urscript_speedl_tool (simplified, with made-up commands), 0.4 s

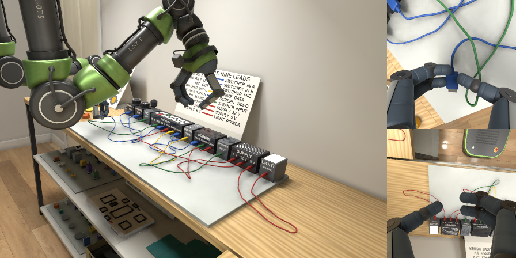R 16 171 658, -1 100 0, -82 -1 58, 25, tips 0 -22 130, 12 20 131, -12 21 131. L -377 386 1183, 19 94 29, 0 29 -96, 9, tips 0 16 126, 12 -8 129, -12 -13 130. Base. Camera 447, 2 33 95, 100 -7 0

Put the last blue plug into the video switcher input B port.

right: speedl(in_tool([0.000, 0.000, 0.000, 0.00, 0.00, 0.00]), a=5)
right: rq_move(204)
right: set_thumb([0.000, 0.000, 0.000])
right: set_index([0.000, 0.000, 0.000])
right: set_middle([0.000, 0.000, 0.000])
left: speedl(in_tool([0.025, -0.025, 0.002, 0.15, 0.13, 1.06]), a=5)
left: rq_move(255)
left: set_thumb([0.000, 0.000, 0.000])
left: set_index([0.000, 0.000, 0.000])
left: set_middle([0.000, 0.000, 0.000])
set_base([0.000, 0.000, 0.000])
